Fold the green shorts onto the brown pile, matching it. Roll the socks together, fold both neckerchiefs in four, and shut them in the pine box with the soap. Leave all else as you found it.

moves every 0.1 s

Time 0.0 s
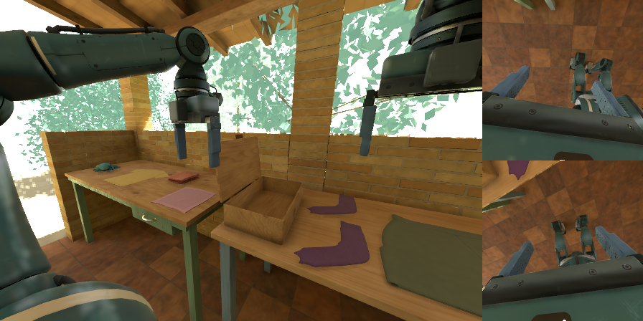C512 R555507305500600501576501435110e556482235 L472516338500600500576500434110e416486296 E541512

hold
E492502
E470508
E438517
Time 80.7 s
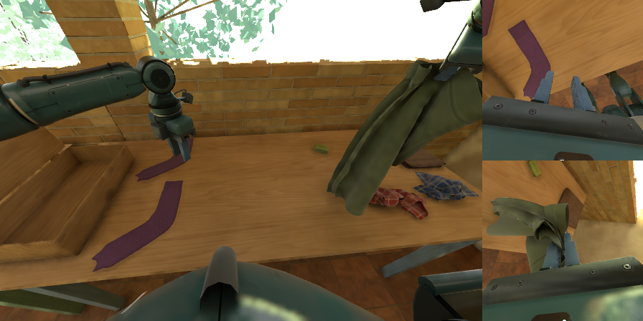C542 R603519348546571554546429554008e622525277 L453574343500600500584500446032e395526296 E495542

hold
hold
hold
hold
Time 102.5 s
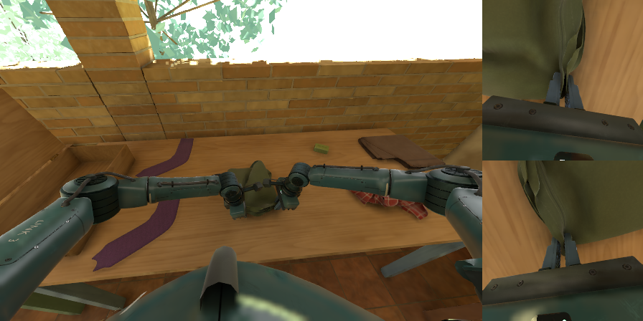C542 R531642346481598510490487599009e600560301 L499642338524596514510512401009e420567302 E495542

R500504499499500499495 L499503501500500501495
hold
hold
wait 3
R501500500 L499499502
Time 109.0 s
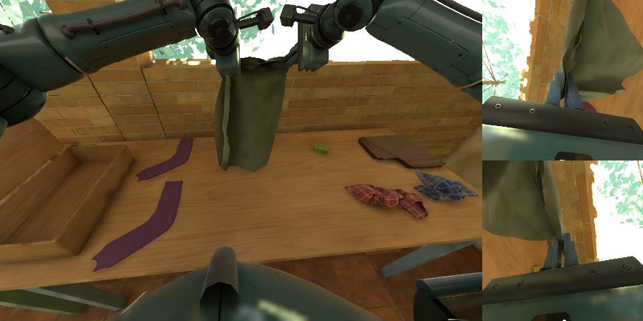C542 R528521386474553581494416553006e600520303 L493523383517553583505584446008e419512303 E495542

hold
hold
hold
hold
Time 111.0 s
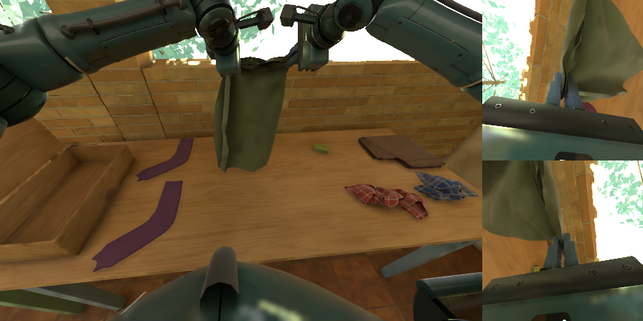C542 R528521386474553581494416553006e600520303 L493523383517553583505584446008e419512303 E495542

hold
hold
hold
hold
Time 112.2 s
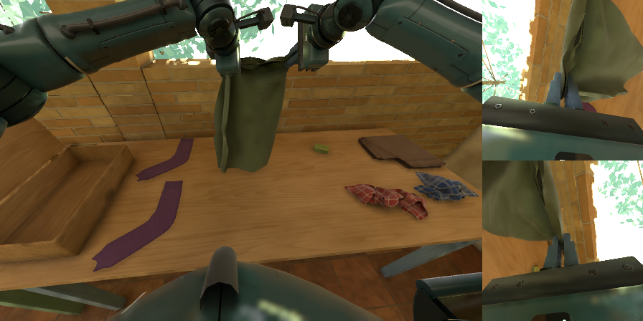C542 R528520386474553581494416553006e600520303 L493523383517553583505584446008e419511303 E495542

R502499500e499503500 Le501503499
Re497506500 Le502506498
Re496508501 L498499501e503508498
R502500500500501500500e496510501 Le504509498
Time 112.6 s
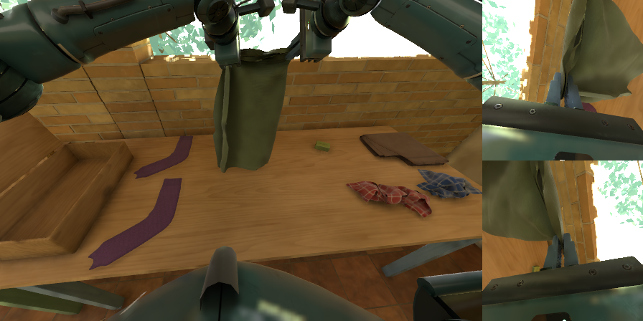C542 R528515386474553581494416553006e599517303 L493518383517553583505584446008e420508303 E495542

Re495510501 L498499500e504510498
Re495510501 Le504510497
R502499501e495509500 L498500500e504509497
Re496507500 Le504508498
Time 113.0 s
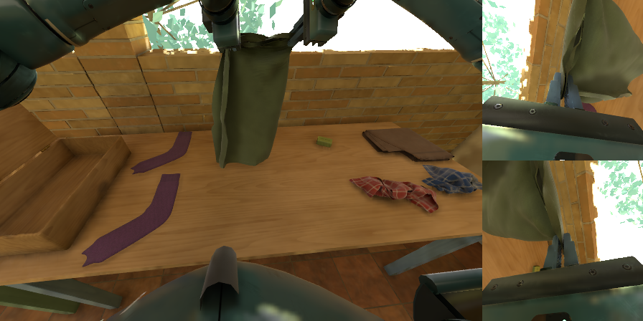C542 R528507386474553581494416554006e597514303 L493510383517553583505584446008e422505302 E495542

L498500500
R502500500e499503500 Le501503499
hold
hold
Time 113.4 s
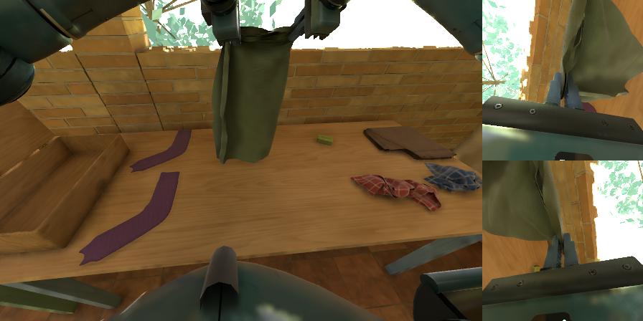C542 R528505386474553581494416554006e596513303 L493508383517553583505584446008e423504301 E495542

hold
R502500500
hold
hold
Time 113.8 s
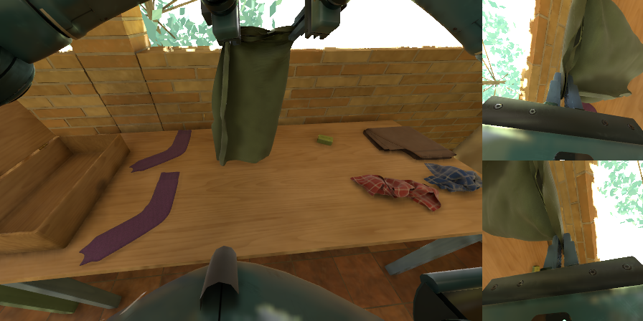C542 R528505386474553581494416554006e596513304 L493508383517553583505584446008e423504301 E495542

R502497502503501500500 L498497502503499500500
R501492504506501500500 L498493504506499501500
R501491505507501501500 L498491504507499501500
R501491504507501501500 L498491504507499501500
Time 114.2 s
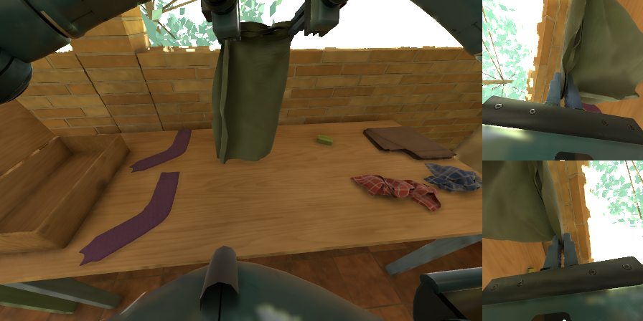C542 R528502388474547585495412547006e596513303 L493505384516546587504588452008e423504301 E495542

R502491504507501501500 L498491505507499501500
R502491504506501501500 L498492504506499501500
R502495503504500500500 L498495502504499500500
hold
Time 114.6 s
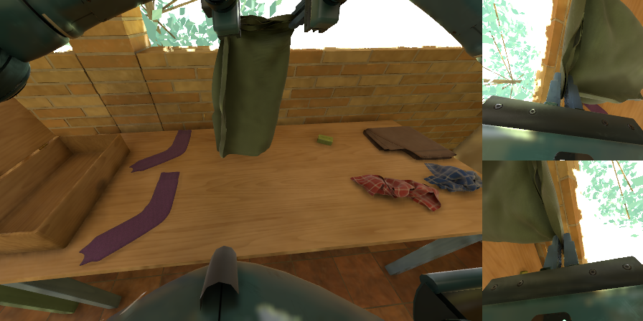C542 R528499389474541588496409541006e596513303 L493502385515540590504591459008e422504301 E495542

L498500501
hold
hold
hold
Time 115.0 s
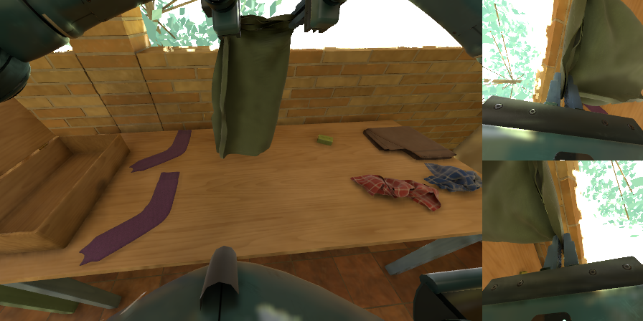C542 R528499389474540588496409541006e597514303 L493502386515540590504591459008e422504301 E495542

B500498500
B501496500
B501493499
B502491499
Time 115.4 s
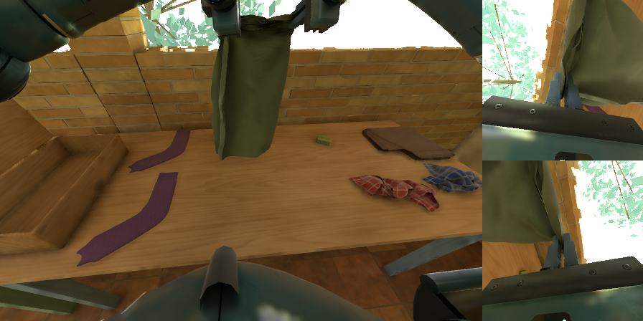C542 R528499389474540588496409541006e596514303 L493502385515540590504591459008e422504301 E495542

B502490499
B502489499
B502487498
R502500500 B502484498
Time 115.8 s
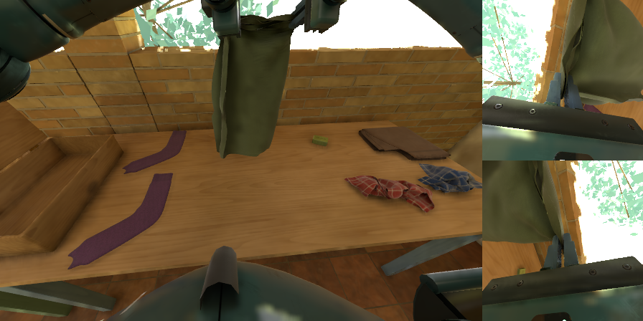C542 R528499389474540588496409541006e596514303 L493502386515540590504591459008e422504301 E495542

B503482498
B503481498
B503480498
B504478498
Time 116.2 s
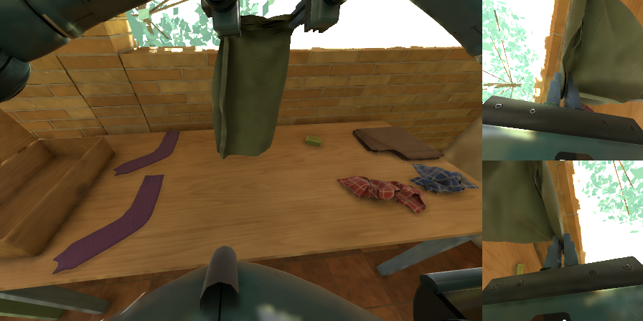C542 R528499389474540588496409541006e595514303 L493502386515540590504591459008e421504300 E495542

B504476497
B504474497
B504473497
B505472497
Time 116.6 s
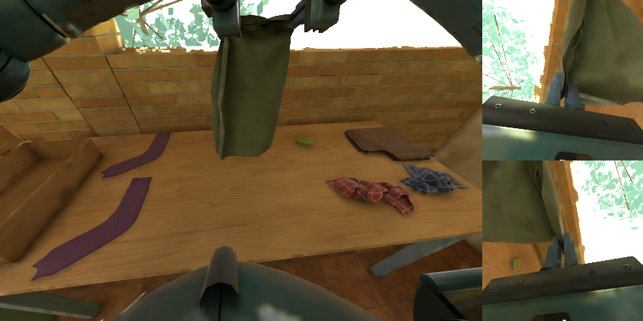C542 R528499389474540588496409541006e595514303 L493502386515540590504591459008e421504300 E495542

B505470496
B505469496
B505468496
B506467497
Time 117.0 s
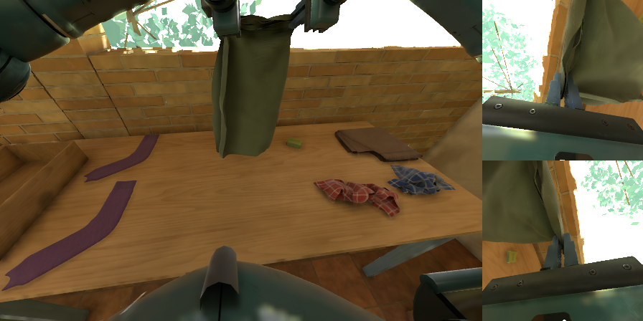C542 R528499389474540588496409541006e595514303 L493502386515540590504591459008e421504300 E495542

B506465497
B506464496
B506463495
B506463495
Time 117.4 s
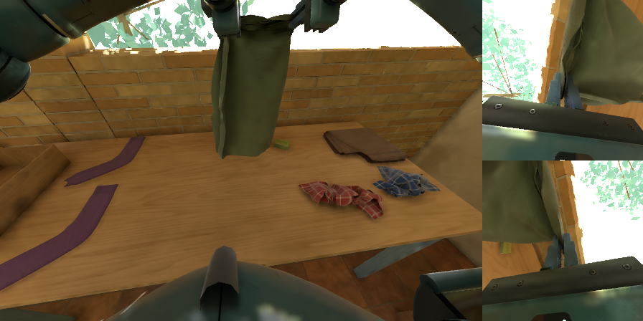C542 R528499389474540588496409541006e594513303 L493502386515540590504591459008e420504300 E495542

B506462496
B506461496
B506461496
B506460495
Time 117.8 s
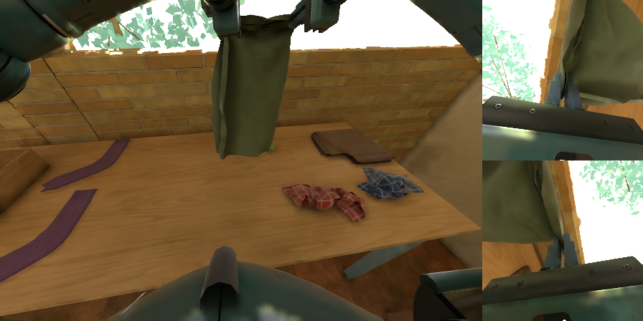C542 R528499389474540588496409541006e594513303 L493502386515540590504591459008e420504300 E495542

B507460495
B507459496
B507459496
B506459495
